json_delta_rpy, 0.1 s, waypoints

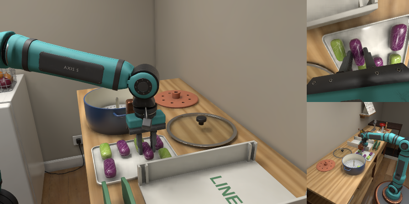R 536 -326 920, 0 0 -100, -97 25 0, 30. Camera 192 -942 1381, 48 79 -39, 85 -53 -2

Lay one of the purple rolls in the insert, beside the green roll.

{"arm": {"position": {"x": -1.2, "y": 36.0, "z": 60.0}, "rotation": {"roll": -0.1, "pitch": -0.3, "yaw": 0.3}, "grip": 0.26}}
